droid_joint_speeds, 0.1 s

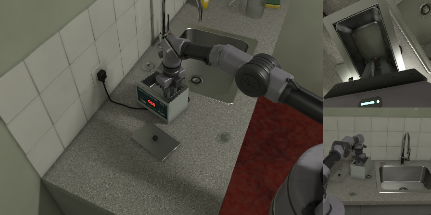R joints -28 78 29 -25 84 -17, 621 309 79, 3 1 -100, 35 -94 0, 21. Torso joints 269. Camera -146 618 939, 63 -22 -74, -34 -94 -1

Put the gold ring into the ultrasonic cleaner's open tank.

[0.00, 0.00, 0.00, 0.00, 0.00, 0.00, 0.69, 0.000]
